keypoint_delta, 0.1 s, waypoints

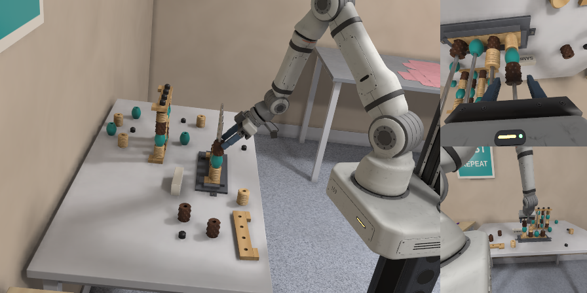R 109 739 1479, -67 74 0, 0 -1 -100, 57. Base. Camera 916, 6 46 89, 99 -12 0

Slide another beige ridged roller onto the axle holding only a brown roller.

R522456499501499502501500502
